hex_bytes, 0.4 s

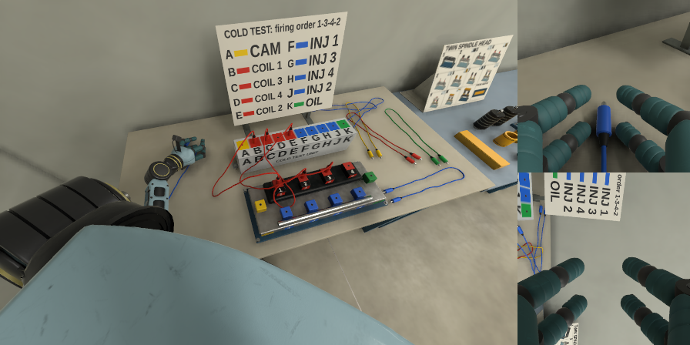R 454 154 228, -33 21 92, -16 -97 16, 30, tips 19 -23 131, 19 23 131, -19 23 131, -19 -23 131. L -251 544 478, 31 35 88, 94 0 -33, 20, tips 19 18 131, 19 -18 131, -19 -19 132, -19 19 132. Base. Head 25 58. Camera 1392, 0 85 53, 100 0 0

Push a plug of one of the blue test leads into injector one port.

800800800800800800BB1800800800800800800800800800800800800800800800800800800EE58007AA8038008578058008977EC80076C7EE800800800800800
